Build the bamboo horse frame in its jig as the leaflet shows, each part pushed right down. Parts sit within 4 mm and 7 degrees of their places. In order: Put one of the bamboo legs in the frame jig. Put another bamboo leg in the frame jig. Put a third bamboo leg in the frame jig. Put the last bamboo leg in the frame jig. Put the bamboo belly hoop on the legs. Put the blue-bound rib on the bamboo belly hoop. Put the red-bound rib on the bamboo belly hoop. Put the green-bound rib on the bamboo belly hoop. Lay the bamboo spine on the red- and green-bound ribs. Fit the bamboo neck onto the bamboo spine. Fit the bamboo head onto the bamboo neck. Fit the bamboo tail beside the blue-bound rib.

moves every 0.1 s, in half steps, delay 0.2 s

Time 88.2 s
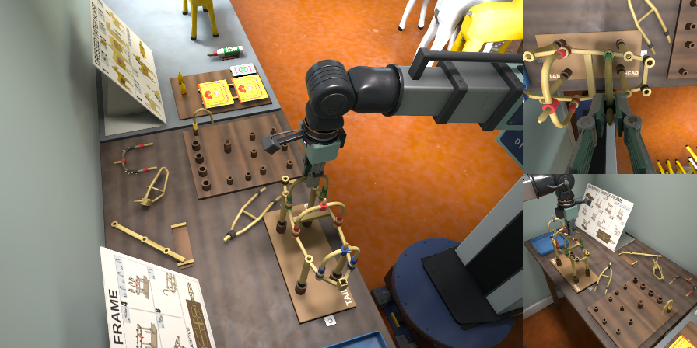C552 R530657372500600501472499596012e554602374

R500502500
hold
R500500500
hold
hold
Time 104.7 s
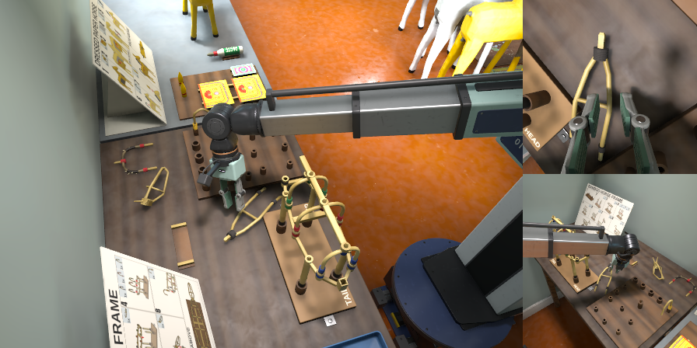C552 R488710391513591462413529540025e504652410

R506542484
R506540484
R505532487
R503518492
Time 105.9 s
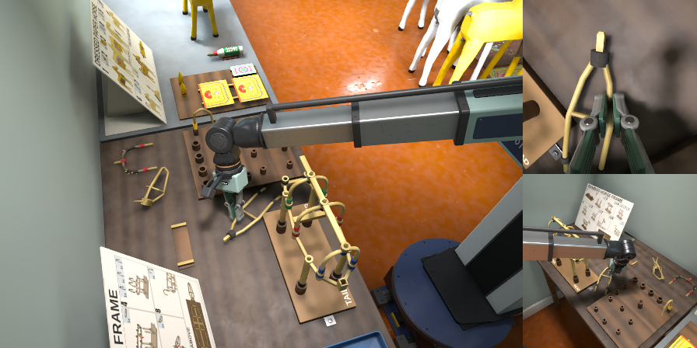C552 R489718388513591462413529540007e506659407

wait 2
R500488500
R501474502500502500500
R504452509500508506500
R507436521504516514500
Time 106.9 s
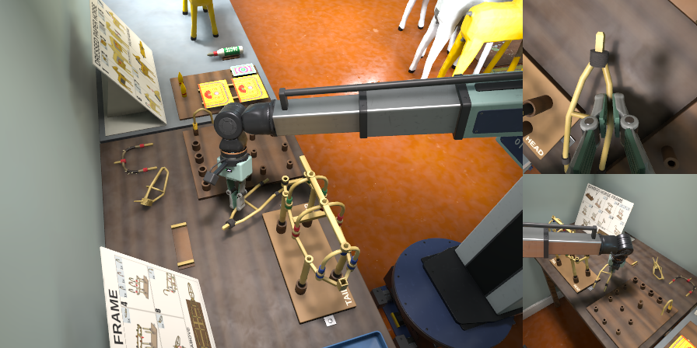C552 R490707392502593463415522549007e511650409

R513432536509538531500
R513428536507538532500
R517426534507538532500
R516424532509538531500
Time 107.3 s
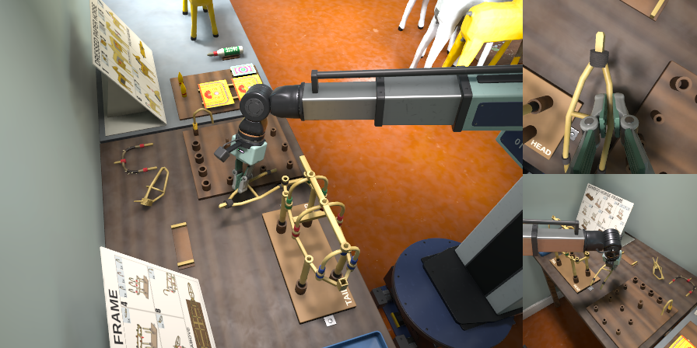C552 R492696398479593469425506566007e526640411

R519420529509538531500
R519418525510538533500
R520418522510538533500
R522416517510538533500
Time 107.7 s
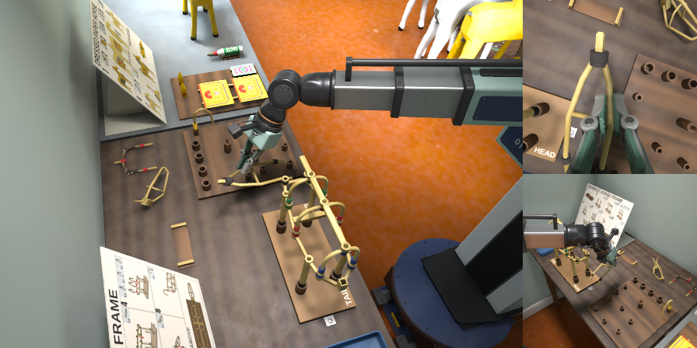C552 R495682404455587481444489582007e545629410

R523418514509538531500
R524416511509538531500
R525418507507538532500
R527420502507538532500
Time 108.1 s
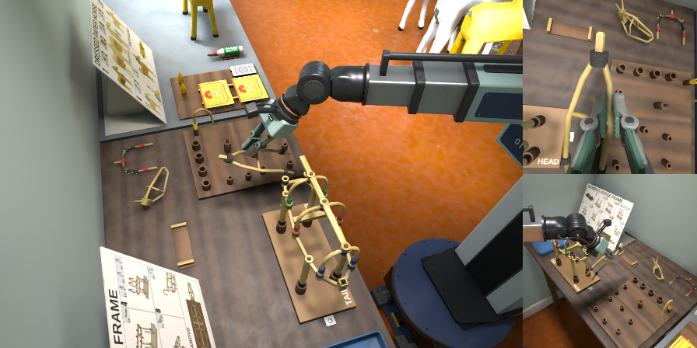C552 R499669406438579497466477591007e558622404

R529422496508538534500
R530424494510538533500
R532428489510538533500
R533432486509538531500
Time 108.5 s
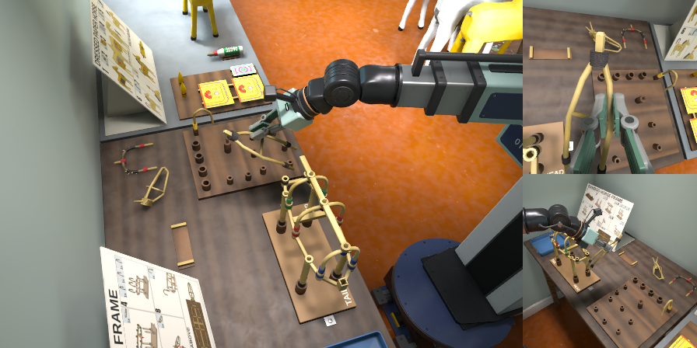C552 R503656406426566515490469594007e570617396

R535438485509538531500
R536442483509538531500
R537448480509538531500
R538452477508538534500
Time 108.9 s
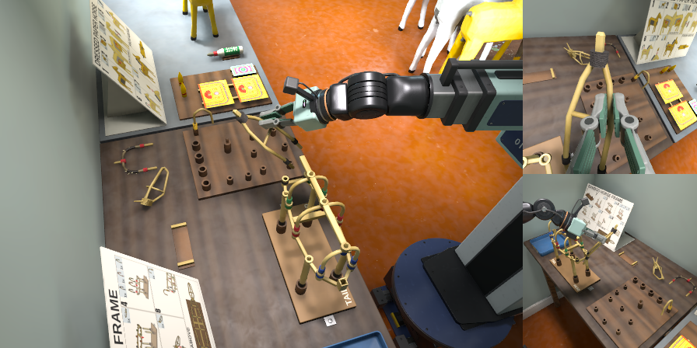C552 R509646404422552534516464592007e578615385

R538458477508538534500
R541464478508538534500
R541470478510540533500
R541478478510540533500
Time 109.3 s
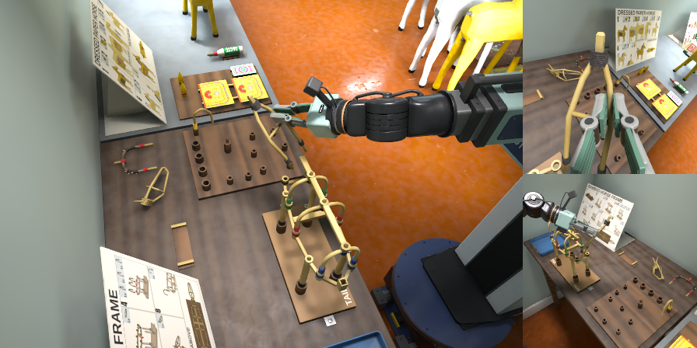C552 R515639400423536552541466585007e584616374

R540484477510538533500
R538490477510538533500
R539498479509538531500
R538506482509538531500
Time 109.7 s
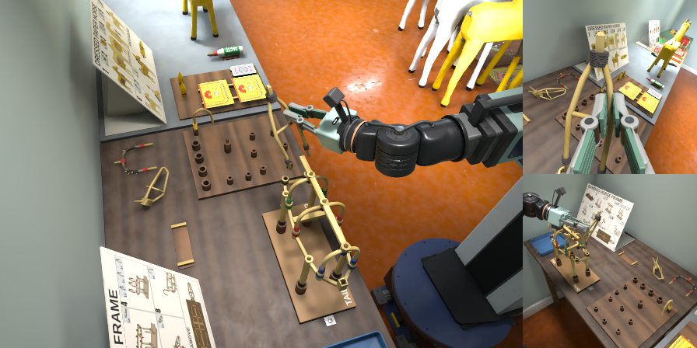C552 R522636397431520569563471572007e585621363

R538516482508536529500
R534524483507532527500
R528530488504524520500
R518532492503516512500
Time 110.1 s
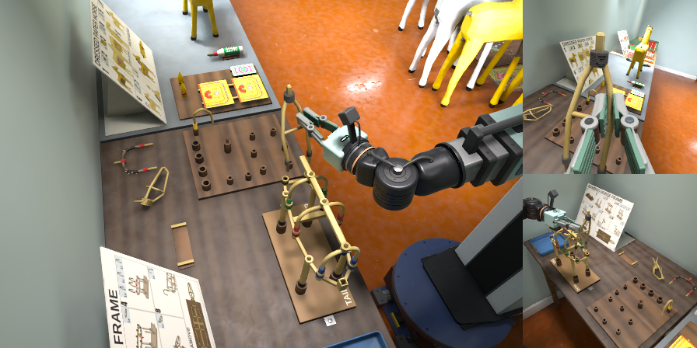C552 R527637394442507581579479558007e584627356

hold
hold
hold
R500502500
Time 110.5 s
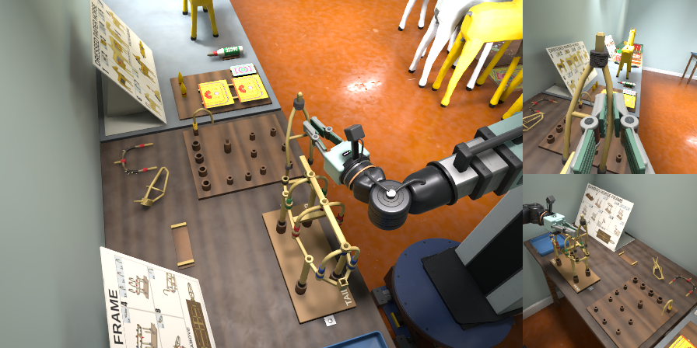C552 R530641393449502586585484550007e582634352

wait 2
R497506499499502503500
R497510499499504503500
R497516499
R497518499
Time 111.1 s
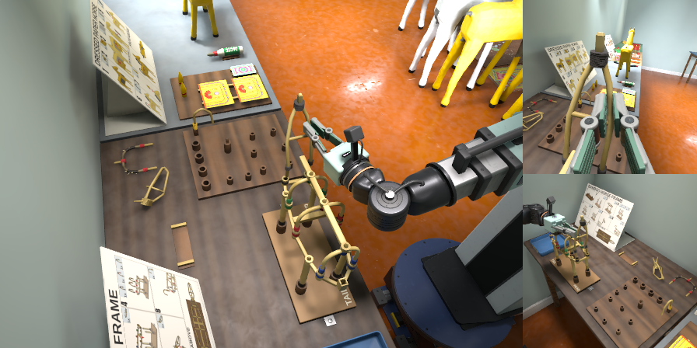C552 R530642393450502587586485549007e581635351

R500520500
R500522500
R500524500
R500526500
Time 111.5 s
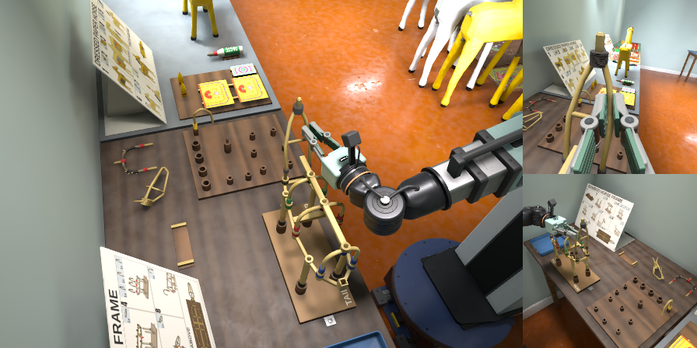C552 R530645393451502587586485549007e581638351

R500522500
R500518500
hold
R500504500
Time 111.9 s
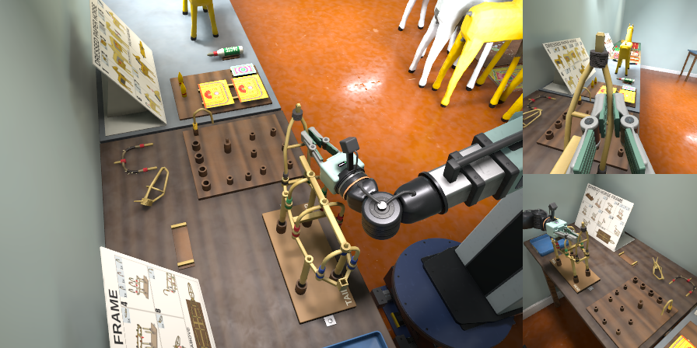C552 R530649393451502587586485549007e580641351

R500502500
hold
hold
R500502500500500500517
hold
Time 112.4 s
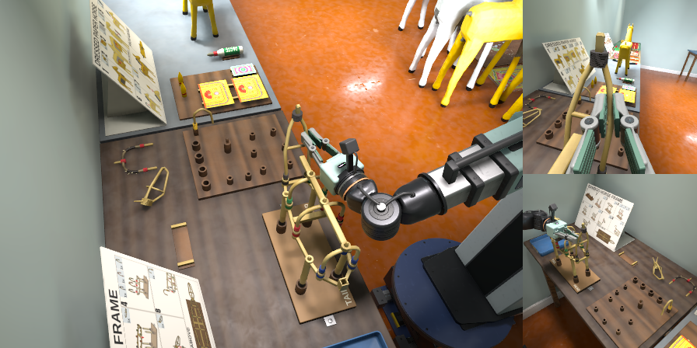C552 R530649393451502587586486549007e580641351

hold
hold
hold
hold
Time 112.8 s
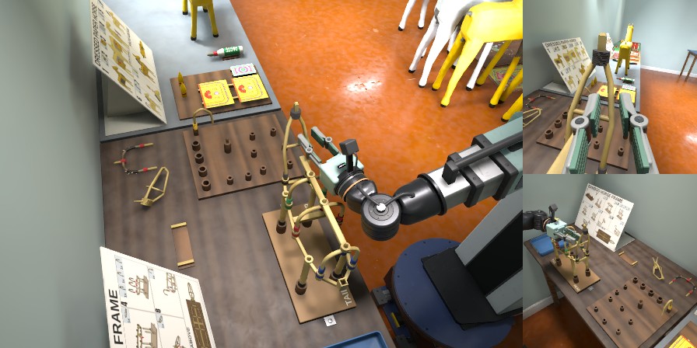C552 R530650393451502587586486548024e580641351

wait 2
R506500489
R511500476
R524498455
R533498440
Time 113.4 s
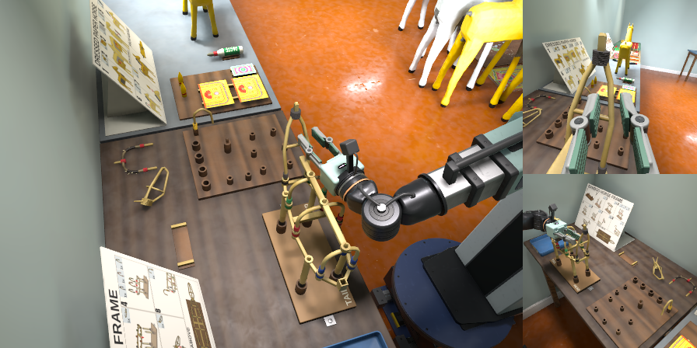C552 R531649391451502587586486548024e581641350

R540498431
R542500430
R540502451
R538506482
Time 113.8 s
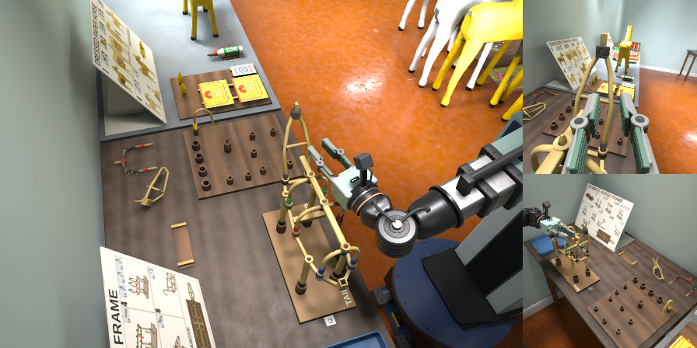C552 R537649381451502587586486549024e586641342

R532512530
R526518572
R513524607
R500530628498500501500
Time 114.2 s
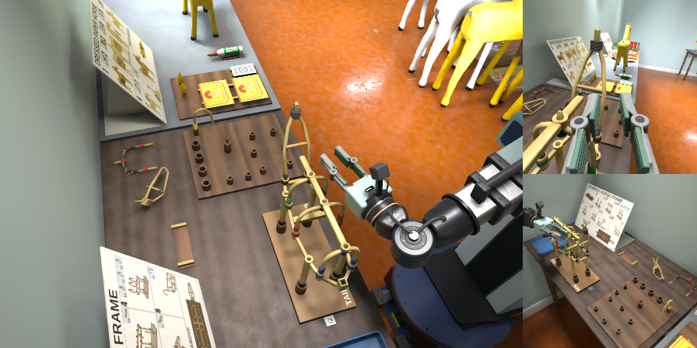C552 R542650381451502587586486549024e590642341

R484534633490498502500
R472536629480494504500
R464534611467492505500
R461532593460490508500
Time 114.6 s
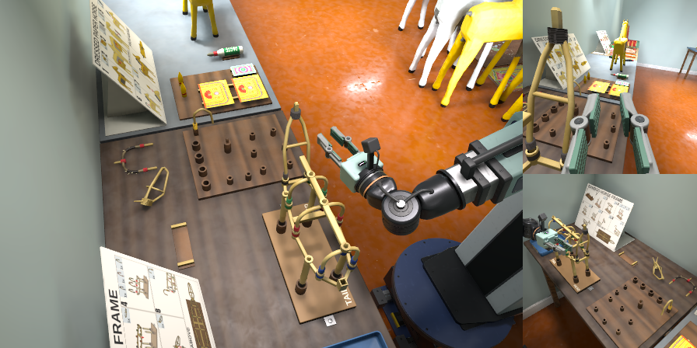C552 R541655401451503587586487549024e592644356

R458530574454488509500
R456530564452486509500
R452530555450486510500
R447530550450486510500
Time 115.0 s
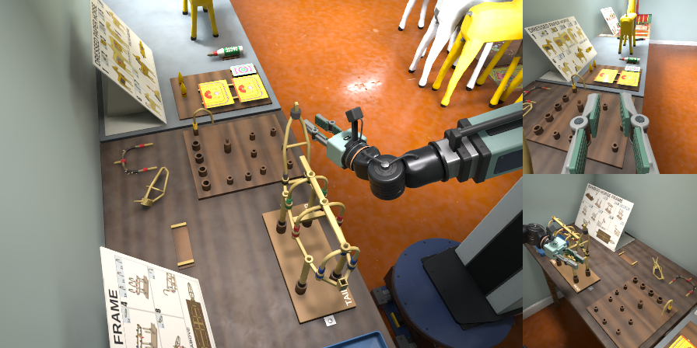C552 R534661417445522581583504556024e589641374

R443530546450486510500
R442532542450486510500
R438532539452486509500
R434534534452486509500
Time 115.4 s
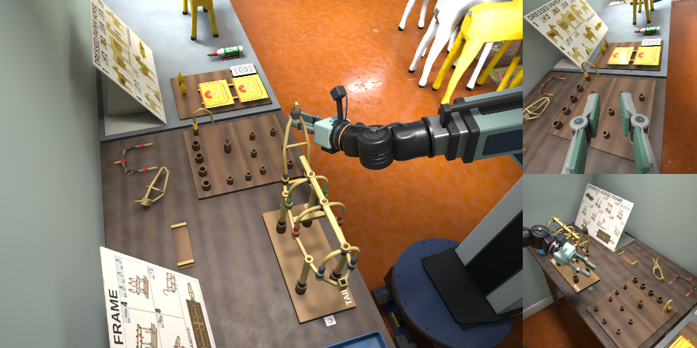C552 R525666425438540567578525558024e585637386

R430534530452488509500
R428534524452488509500
R426536520453488511500
R423538517451486512500
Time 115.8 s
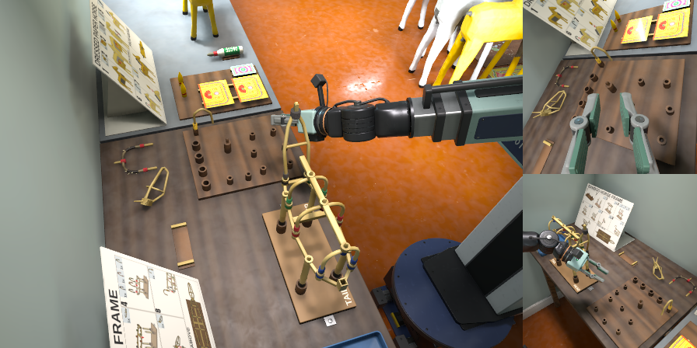C552 R514672430431553550573543553024e577636398

R420538512451486512500
R417538509450486510500
R416540503452488509500
R413540500452488509500
